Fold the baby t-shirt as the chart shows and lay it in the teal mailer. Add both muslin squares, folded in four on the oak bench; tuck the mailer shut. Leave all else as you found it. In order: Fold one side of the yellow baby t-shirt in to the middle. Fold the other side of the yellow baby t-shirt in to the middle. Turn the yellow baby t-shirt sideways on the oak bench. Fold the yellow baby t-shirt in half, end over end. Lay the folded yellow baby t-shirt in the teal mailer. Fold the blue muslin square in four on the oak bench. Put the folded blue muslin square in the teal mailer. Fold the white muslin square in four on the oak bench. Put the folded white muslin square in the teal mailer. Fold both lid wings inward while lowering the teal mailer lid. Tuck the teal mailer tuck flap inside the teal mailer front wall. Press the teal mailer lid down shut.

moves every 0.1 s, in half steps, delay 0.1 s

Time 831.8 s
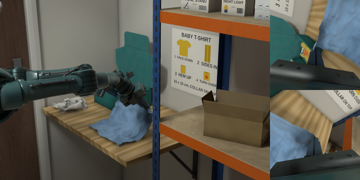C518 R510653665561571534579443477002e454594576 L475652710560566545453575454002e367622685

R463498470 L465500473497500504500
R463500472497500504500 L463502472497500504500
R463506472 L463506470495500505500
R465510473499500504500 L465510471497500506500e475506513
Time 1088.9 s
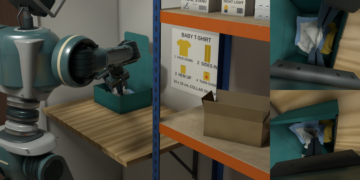C518 R480663750506587549421534448003e492588654 L470663766539592500421534449004e388615721

R496508497494500509500 L495508495494500509500
hold
L498502500500500502500
hold
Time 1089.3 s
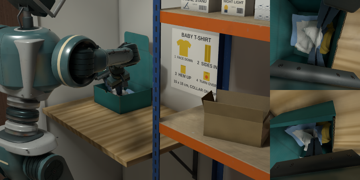C518 R479664749502588547420530448003e491590654 L470664765535594498420529448004e390614721

R500500500
hold
hold
R500500500500500500517 L500500500500500500521
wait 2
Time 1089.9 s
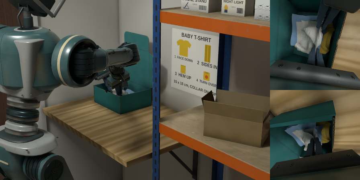C518 R479664749502588547420530448013e491590654 L470664765535594498420529448013e390614721

hold
hold
hold
hold
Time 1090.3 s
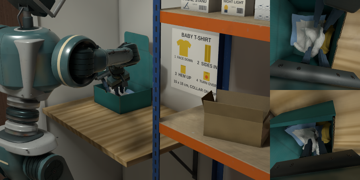C518 R479664749502588547420530448020e491590654 L470664765535594498420529448025e390614721

hold
hold
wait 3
R498496498 L500496500
R496490497500500502500 L498490500
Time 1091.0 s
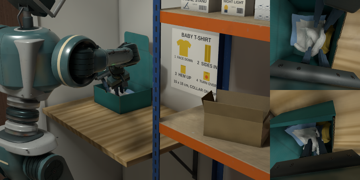C518 R479664749502588547420530448020e492589654 L470664765535594498420529448025e390614721

R495482495497500504500 L494482499498498502500
R493476493497500504500 L492476498495498503500
R493470493497500504500 L493470497497500504500
R495468495 L493468497
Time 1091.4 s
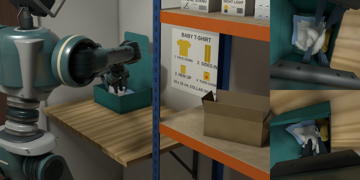C518 R478659748500589546419527447020e494586653 L468658765533594496419527447025e390612722

R495468495 L494468499
R497468495 L496468499
R499466496 L496466499
R497466495 L496466499
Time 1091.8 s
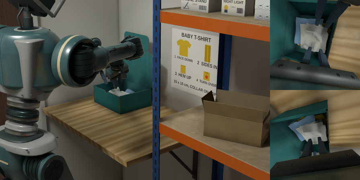C518 R477652747500589545419527447020e495582652 L467651764533594496419526447025e388611723

R499464496 L496466499
R498464498 L498464500
R500468498 L498466502
R500474498 L498472502
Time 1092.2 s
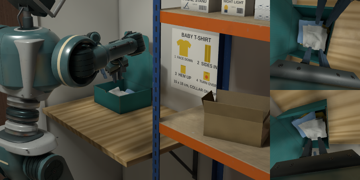C518 R477644746500589545419527447020e497577651 L466644764533594496419526447025e388608725

R500482498 L500484502
L500494500
R500500500
L500500500
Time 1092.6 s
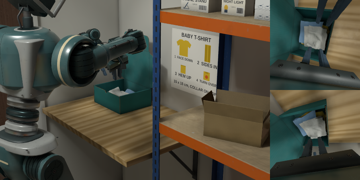C518 R477642746500589545419527447020e497576650 L466641764533594496419526447025e388607725

hold
R500500500 L499496504500496498540
R502498498 L498490508503492496540
R505498497 L497484516505486493540
R505496495 L498476520508480489533
